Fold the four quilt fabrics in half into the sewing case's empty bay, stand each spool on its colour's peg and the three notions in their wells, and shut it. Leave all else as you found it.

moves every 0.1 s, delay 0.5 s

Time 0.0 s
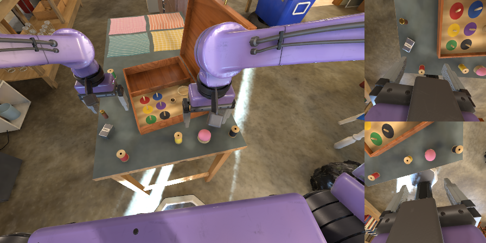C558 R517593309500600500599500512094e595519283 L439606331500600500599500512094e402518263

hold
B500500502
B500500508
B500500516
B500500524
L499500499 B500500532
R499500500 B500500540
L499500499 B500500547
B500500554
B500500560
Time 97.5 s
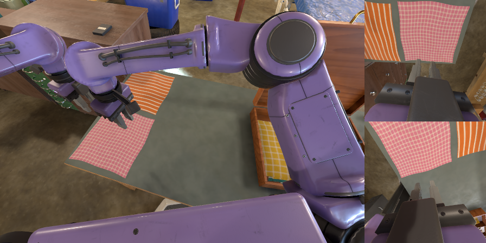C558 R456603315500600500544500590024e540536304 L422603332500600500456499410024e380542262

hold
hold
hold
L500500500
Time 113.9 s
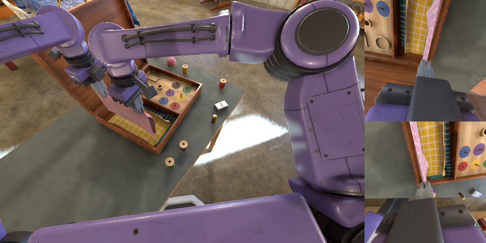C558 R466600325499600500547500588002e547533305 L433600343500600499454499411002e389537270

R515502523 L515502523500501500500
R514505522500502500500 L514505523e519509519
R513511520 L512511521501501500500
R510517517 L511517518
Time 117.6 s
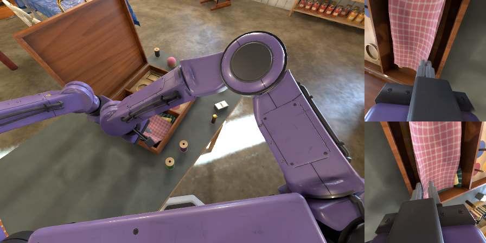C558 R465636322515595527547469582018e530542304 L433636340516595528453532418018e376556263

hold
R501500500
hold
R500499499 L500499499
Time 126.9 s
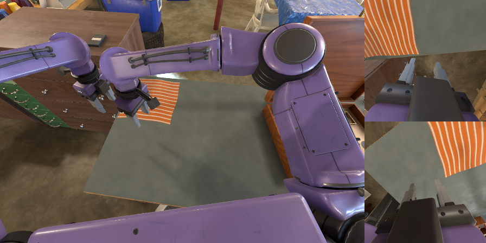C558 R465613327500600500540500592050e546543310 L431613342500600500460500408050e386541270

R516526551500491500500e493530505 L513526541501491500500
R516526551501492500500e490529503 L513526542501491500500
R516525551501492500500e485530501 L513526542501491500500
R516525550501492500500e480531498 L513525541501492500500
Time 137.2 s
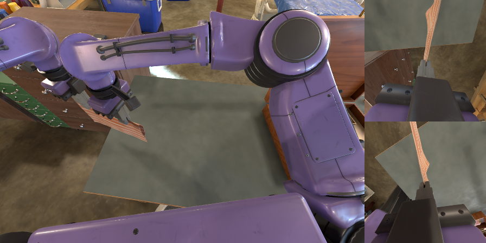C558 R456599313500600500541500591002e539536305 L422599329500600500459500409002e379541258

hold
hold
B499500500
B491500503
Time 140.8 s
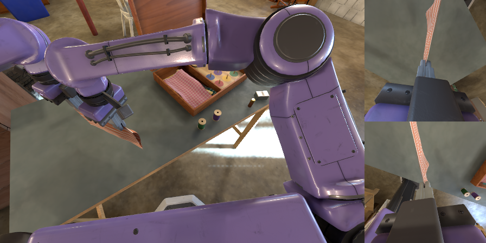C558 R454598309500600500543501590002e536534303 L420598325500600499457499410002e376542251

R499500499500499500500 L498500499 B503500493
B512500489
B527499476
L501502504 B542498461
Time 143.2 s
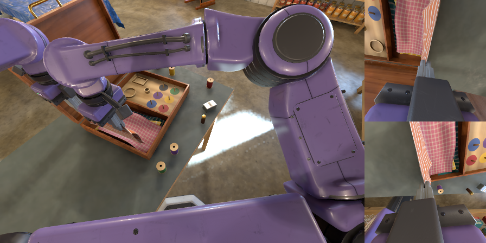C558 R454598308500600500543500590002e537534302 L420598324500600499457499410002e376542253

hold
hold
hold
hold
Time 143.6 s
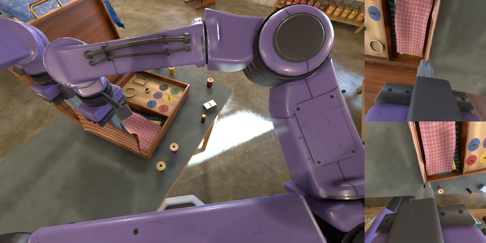C558 R454598308500600500543500590002e537533302 L420598324500600499457499410002e376542253

hold
hold
hold
hold
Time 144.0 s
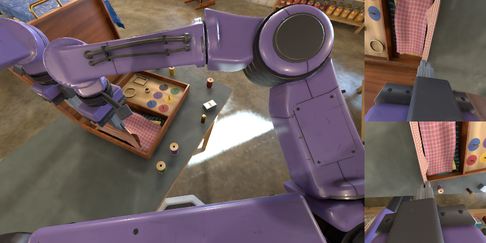C558 R454598308500600500543500590002e537534302 L420598324500600499457499410002e377542253

hold
hold
hold
hold
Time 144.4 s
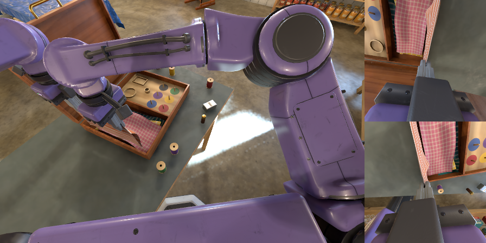C558 R454598308500600500543500590002e537534302 L420598324500600499457499410002e377542253

hold
hold
hold
hold
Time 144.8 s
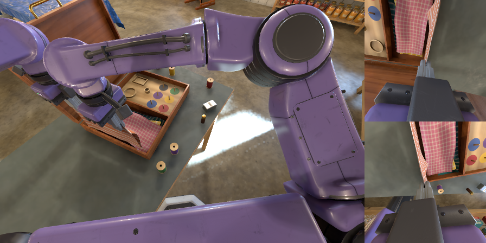C558 R454598308500600500543500590002e537534302 L420598324500600499457499410002e377542253

hold
hold
hold
hold
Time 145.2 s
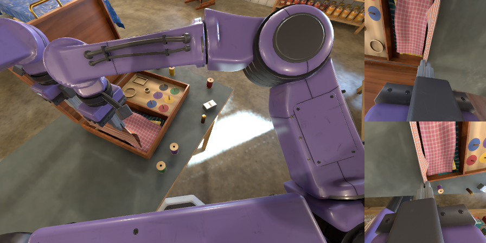C558 R454598308500600500543500590002e537534302 L420598324500600499457499410002e377542253

hold
R502500504 L502500504
R504500510 L504500510
R507501517 L507500517
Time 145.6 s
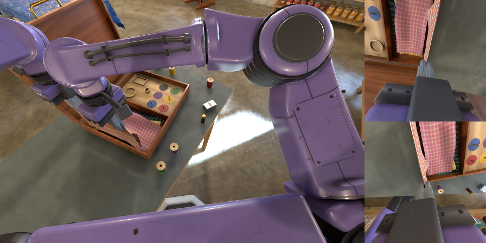C558 R454598308500600500543500590002e537534302 L420598324500600499457499410002e377542253

R509501522 L509500522
R510501525 L510501525
R511501526 L510501526501500500500
R511501527 L510501526
R511501526e508508508 L510501526
R511501526 L511501526
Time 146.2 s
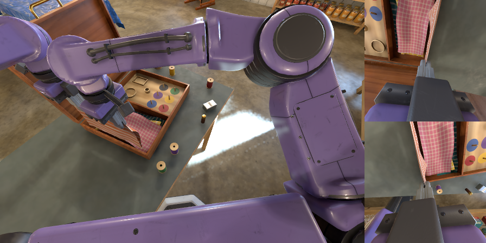C557 R455598311500600500543500590002e538534303 L421598327500600499457499410002e378541256

R511501527 L511501527
R511501527 L511501527501499500500
R510501526501499500500 L510501526
R510501526 L509501526
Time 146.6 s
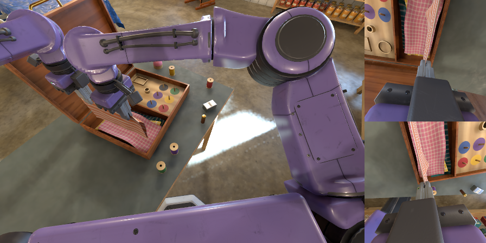C558 R458598319500600500543500590002e540535305 L424599335500600499457499410002e383539263

R510502526 L510502525e516504521
R510505525 L510504525e516506521
R510509524 L510508524
R509514520 L508514521
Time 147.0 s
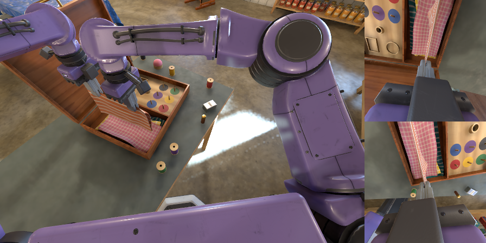C558 R461599328500600499543501590002e543538307 L428599344500600499457499410002e388537270

R507519516e503514507 L507519516501500500500
R504522508501500499500e502514506 L504522509502500500500
R501523501502500499500 L501523501503500500500
R497521493503500498500 L497521493504500499500
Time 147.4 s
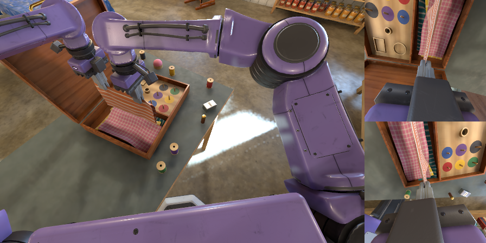C558 R465600336500600500542500591002e544540308 L431600352500600499458500409002e394538277

R494519486504500498500 L493520486504500498500
R492518482504500498500 L492518482504500498500
R491518481504500498500 L491517481504500498500
R491517481504500498500 L491517481504500498500
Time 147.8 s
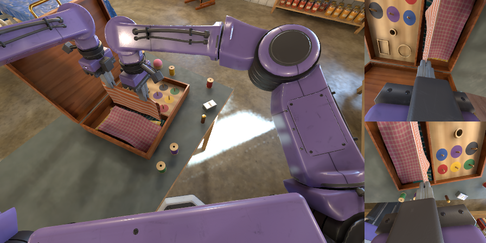C558 R467605342500600500542500591002e545544310 L433605358500600500458500409002e398541282

R492517481504500498500 L491517481504500498500
R492517480505500498500 L492517481504500498500
R492517481505500498500e490501497 L491517480505500498500
R492517480505500498500 L491518481505500498500
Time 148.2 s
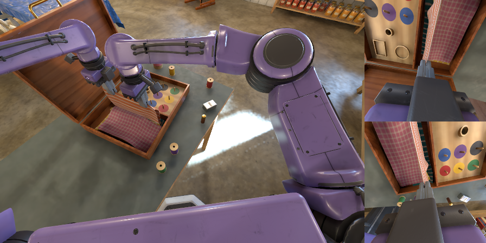C558 R466612339502600504542495591002e543545310 L432612355502600504458505409002e393543279

R492518481505500498500 L491518481505500497500e478516477
R492518482506500497500 L491518482506500497500
R492519482506500497500 L492518482506500497500
R492519482507500497500 L492518482507500497500
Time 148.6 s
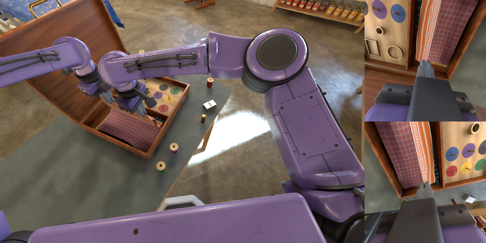C558 R463617333504600509542490590002e540544309 L429617348504600509458510410002e386545272

R493518482507500497500 L492518483507500497500
R493518482507500497500 L492518483507500497500
R493517483507500497500 L492518483507500497500
R494515486506500497500e482504491 L493515485506500498500
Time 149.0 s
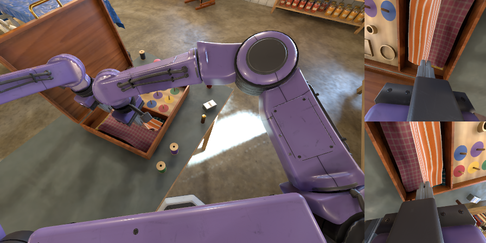C558 R460623327507599515541484590002e536544308 L426623342507599515459516410002e379550265

R495512489 L495511489505500498500
L498507494
R499503497501500499500
L500501499
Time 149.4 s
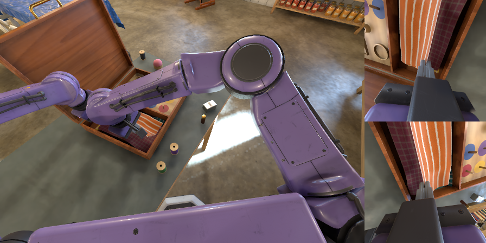C558 R457630321510597522541475588002e529544305 L423629337511597522460525412002e373555257

hold
hold
hold
Re503504503
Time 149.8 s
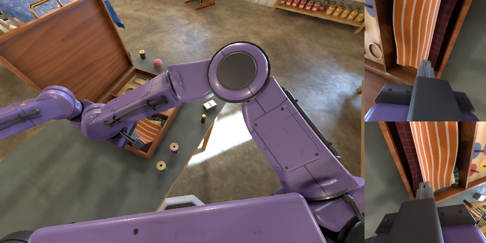C558 R456634317513595528540470587002e525545302 L422634333513595528460531414002e370560250

Re507515511
Re511526517
Re514537521
R501501500e514543520
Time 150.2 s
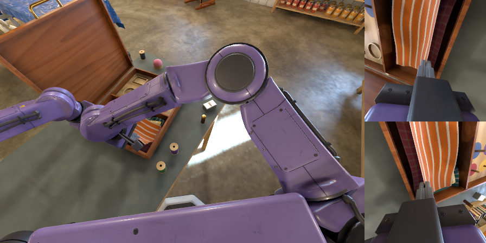C558 R455634317513595528540469586002e524545302 L421634332513595528460531414002e370560249

Re512545517
R500501500501500500516e509542512 L500500500501500500516
R500501500503500499500e503531506 L499501500502500499500
R500501499504500499500e499521502 L499501499504501499500
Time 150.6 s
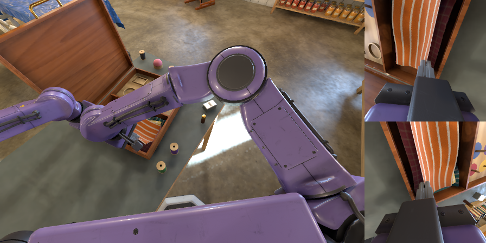C558 R455634317513595528540469586002e526549304 L422634332513595528460531414002e370560249

R499501498505500498500 L499501498505501498500
R499501497505500498500 L499501498505500498500
hold
hold
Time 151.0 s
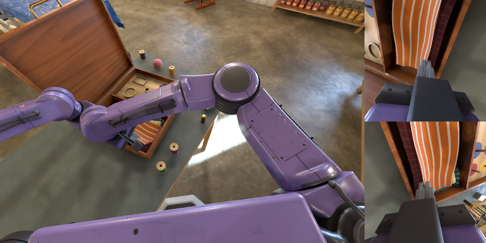C558 R455634316513595528540469587018e529563310 L421634332513595528460531414002e369560249

hold
hold
R499495497 L499495497
R497489493501500500500 L497489493
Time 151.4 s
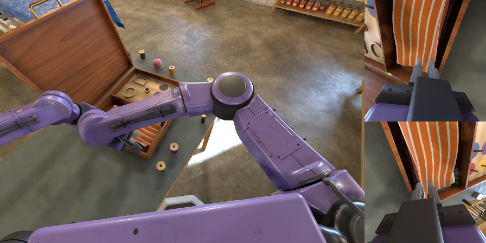C558 R455634316515594532539465585018e529567310 L421634332515593533460536415018e368563246

R495480487 L495480487
R493474484500501500500e493484494 L494474483
R493472483496501501500e496487496 L494472482497501501500
R493473483492500503500 L494473483492501503500
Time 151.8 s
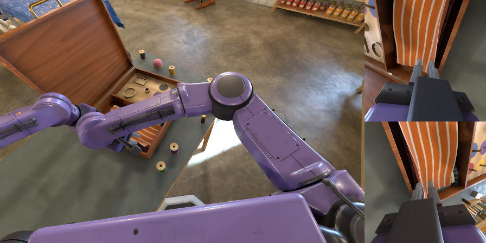C558 R455634316515593534539463584018e528567310 L421634332516593534461537416018e368563245

R494474483489500505500 L494474483488500505500
R495474483487500506500 L494474483486500507500
R495472482486500507500 L495472482486500507500
R494471480485500507500e509497504 L494470481485500507500
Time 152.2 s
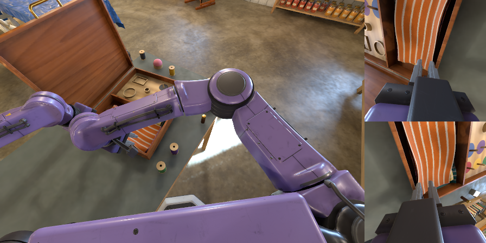C558 R454629313515593534539462584018e527563309 L420629329515593534461537416018e367565240

R494470480485500507500e506497503 L494470480485500507500
R494471481486500506500e507499503 L494470481485500507500
R495475485488500505500 L495475484487500506500
R496481488491500504500 L496480488490500504500
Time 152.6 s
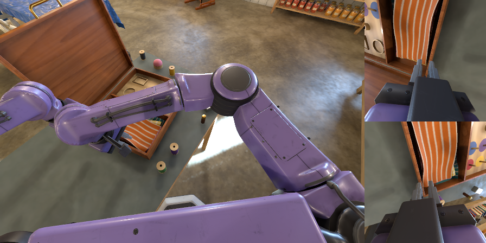C558 R452621307511596525541473587018e528560309 L418621323512596525459527413018e367564238

R498489492 L498488492
R499494496 L499494496497500501500
hold
hold
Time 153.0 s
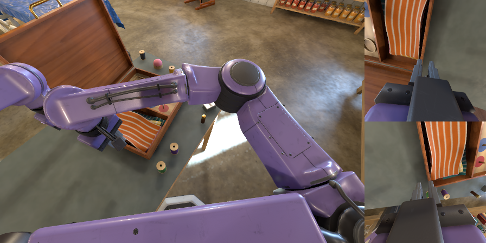C558 R450611301504600509542490590018e530559310 L416611317504599509458510410018e368558241

hold
R502501500500500500536 L496500499500496500536
R504501500 L490500497500491500500
R507501501 L483500495500484500500
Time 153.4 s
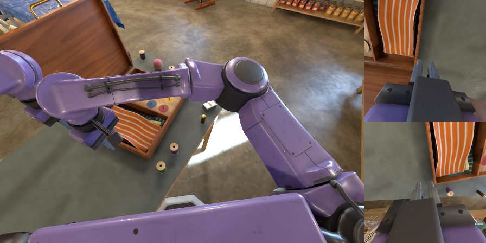C558 R449606298500600501542499591018e531558310 L415606314501600501458501409018e369555242

R509501501 L478500494500480500500
R510502501499500500500 L476500493499477500500
R510502501 L474500493499476500500
R510502501 L474500493499475500500
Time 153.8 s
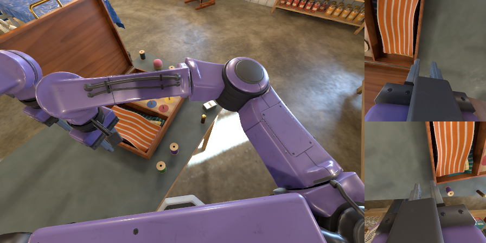C558 R449606298500600501542499591042e531558310 L414606313500600500459501409045e369554242

R510501501e509503504 L474500493500475501500
R510501501 L474500493500475501500
R510501501 L474500492500476501500
R511502501 L474500493499476500500
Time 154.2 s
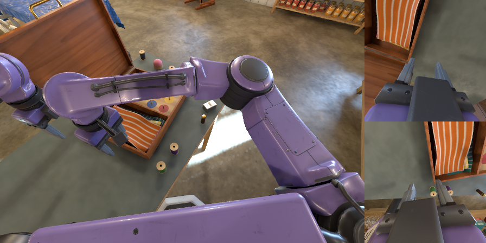C558 R452607298500600501542499591054e534558311 L407606312501600500480501402054e368558238

R511502501 L474500493499476500500
R511502501 L474500493499475500500
R510502501 L474500493500475501500
R510501501 L474500494500475501500
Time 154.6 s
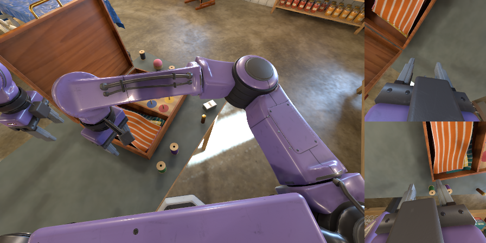C558 R455607299500600500542500591054e537559313 L399606309500600500509500400054e367564233

R510502501 L474501495500475500500
R511502501e511506504 L474501497499476500500
R511502502e511506504 L475502498499476500500
R511502502e509504503 L476502499498476501500
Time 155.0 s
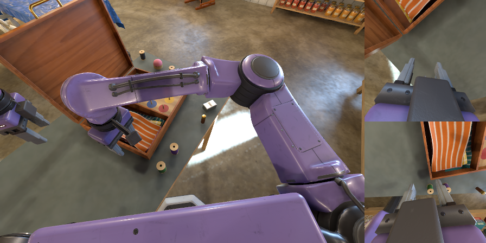C558 R458608299500600500542500591054e540559314 L390606307501600500535500406054e366570229

R511502502 L476502500497475501500
R511503502 L476502501496476501500
R510503502 L476503502495476501500
R510503503 L477504503495476501500
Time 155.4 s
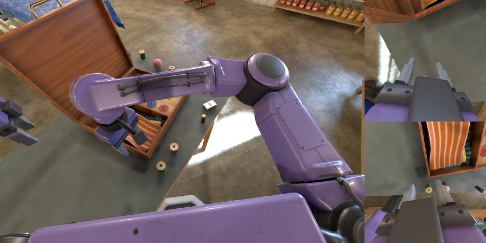C558 R461608299500600500542500591054e543559315 L382606306501600500557500418054e367575227

R511503503 L477504504494476502500
R511503502 L477504505494476502500
R511503502 L478504506494476502500
R511503502 L478505507495476501500
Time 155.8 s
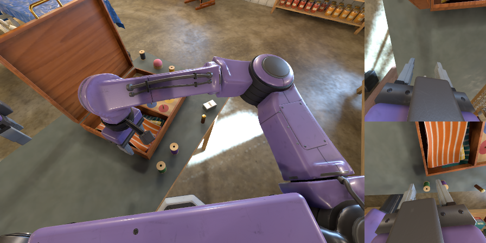C558 R465609300500600500542500591054e547560316 L373607306500600497579498439054e367575227

R511503503e510505502 L478505507495476501500
R511503503 L478505507495476501500
R511504503 L478504507495476501500
R511503502 L479504508495476502500
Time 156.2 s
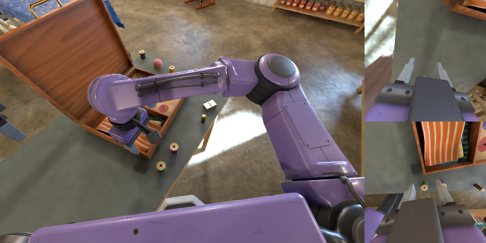C558 R468610301500600500542500591054e550560316 L366609307501600490593496463054e366571230

R510503502 L481504507495477502500
R507502501 L487503505497484501500
hold
L497500501500497500500
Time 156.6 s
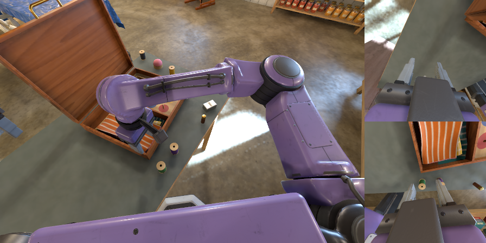C558 R472611302500600500542500591054e554561317 L359610309503599484599495490054e367565234

R501500500 L499500500
hold
hold
R503501501 L496501503498493501500e501500507
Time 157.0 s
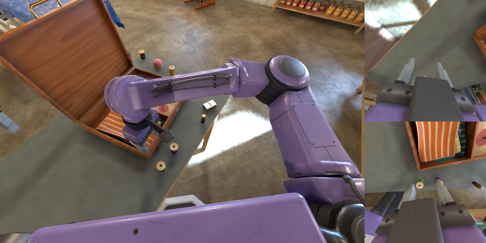C558 R475612302500600500542500591054e557562317 L353611311506598481599497513054e368559240

R506502502 L491503505496485501500e503496515
R509503502 L487505507495479501500e505492520
R510504503 L487506508495476500500
R510504502 L489505509495476499500
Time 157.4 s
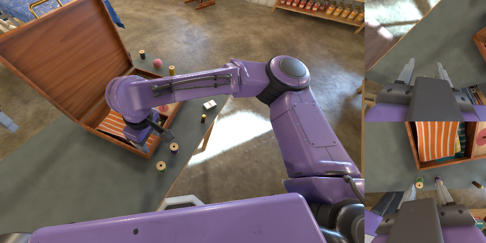C558 R475612302500600500542500591054e557562317 L353612312506598481599496515054e368559240

R510503502 L492505509495476497500
R510503502 L494505509496477496500
R509503503 L496506509496477495500
R509504503e510508501 L498506510496477494500
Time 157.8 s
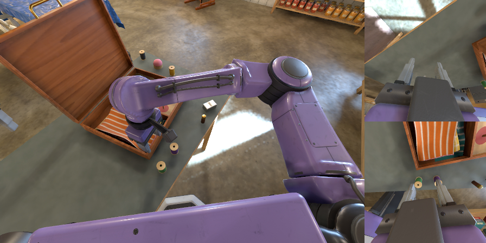C558 R477613303500600500542500591054e559562318 L350613313509597478595498530054e369558244

R509504502e510508501 L500506510496476494500
R509504502e508506500 L502506510496476493500
R508504502 L503506510496476494500
R508503502 L504506510496477493500
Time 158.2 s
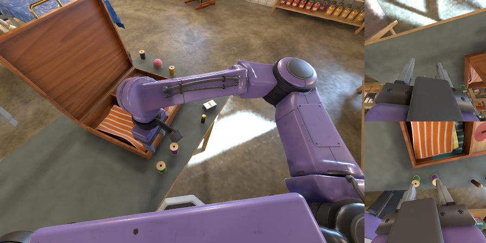C558 R480614303500600500542500591054e562563318 L347614316518595476584498554054e371555252

R508503502 L504506511497477494500
R508503502 L504506511496477494500
R508504502 L504506511496477494500
R508504502 L504506512496476493500
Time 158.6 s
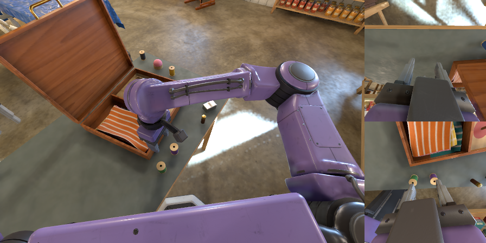C558 R483616304500600500542500591054e565565318 L347617319531592478566495575054e374556260

R508504502 L505506512496477493500
R507504502 L505506513496476493500
R507504502 L505506513496477494500
R507504502 L507507515497476494500
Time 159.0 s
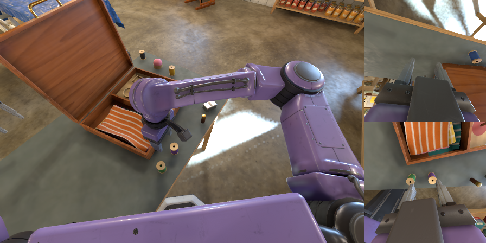C558 R485616305500600500542500591054e568565318 L348618322541589483547495588054e376559265

R507505502 L509508518498476494500
R507508503e509510500 L512511522499476494500
R507510502 L516513527501476494500e493499491
R507511502 L519514531502476494500
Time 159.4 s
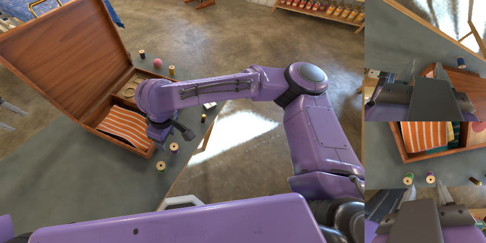C558 R488617306500600500542500591054e570566317 L350620326553585492519497598054e378563269

R507512502 L521515533502476494500
R506511503 L521514533502476495500
R505511502 L521514532502477495500
R504510502 L518512527502480496500
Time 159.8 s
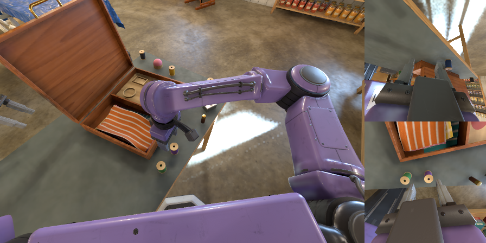C558 R490620307500600500542500591054e573568317 L353624332559581505492500600054e378566269

R503508501 L514509521502484497500
L508505513501490498500
hold
hold
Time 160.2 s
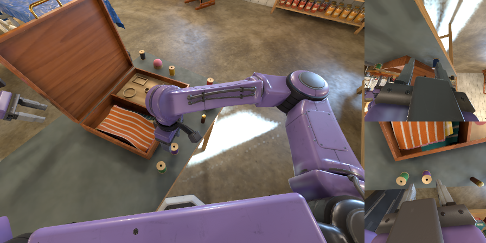C558 R492624307500600500542500591054e575571317 L360629343560577522466500594054e376565266

hold
hold
R500502500 L504500504
R500506500 L509501509
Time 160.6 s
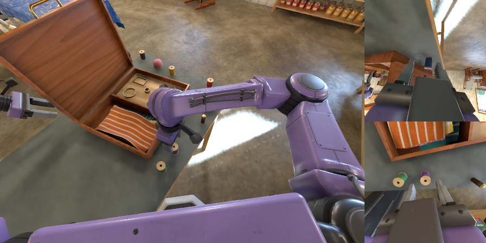C558 R493626308500600500542500591054e576573317 L364632349558574533450500587054e375564264

R501510500499499500500 L515501515
R501513500 L519502520
R501515500 L522502523
R501516500 L523502523
R500516500e502514499 L524503523
